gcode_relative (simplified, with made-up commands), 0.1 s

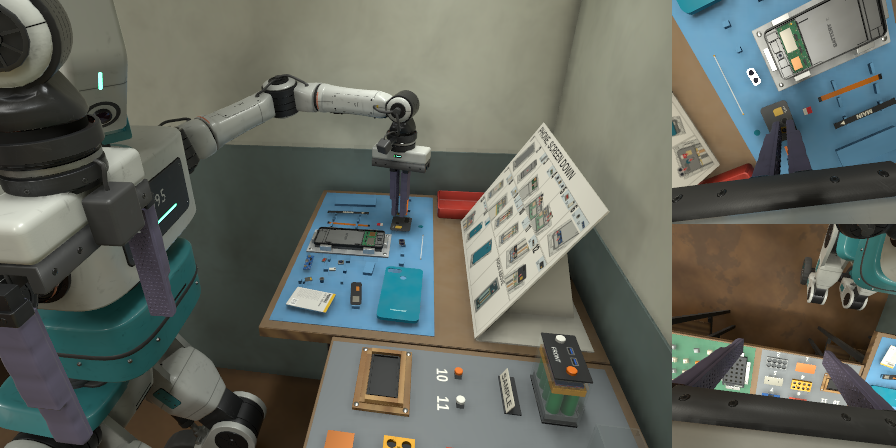R 292 -330 285, 0 0 -100, 0 100 0, 128. L 519 423 43, 1 1 -100, -95 30 0, 9. Base. Camera 522 -582 568, -14 86 -49, 99 14 -3

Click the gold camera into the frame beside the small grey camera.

T2 G91 G1 X-7.7 Y-18.2 Z-0.5 A0.1 B0.2 C2.9 S9.0
